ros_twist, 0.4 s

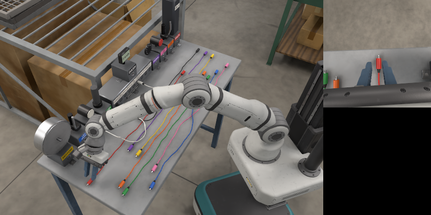R 790 -68 890, 30 28 -91, 69 -72 1, 22. Base. Camera 711 588 1956, -21 -63 -75, -95 31 0

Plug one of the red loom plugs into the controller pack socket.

twist: {linear: {x: 0.008, y: -0.001, z: -0.035}, angular: {x: 0.00, y: 0.00, z: -0.10}}
gripper: {position: 0.022}
cmd_vel: {linear: {x: 0.000, y: 0.000}, angular: {z: 0.000}}
